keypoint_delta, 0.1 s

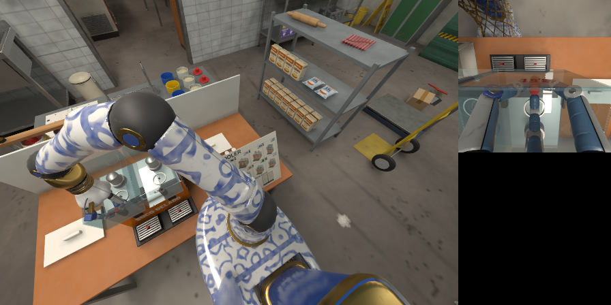R -397 585 144, 13 97 -19, -99 12 -2, 22, tips 0 -19 146, 16 10 147, -17 10 146. Base. Camera 878, 0 84 55, 100 0 0

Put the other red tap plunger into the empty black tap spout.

R500500500504500500495501500t500500500i502501500m499500500 B500500500
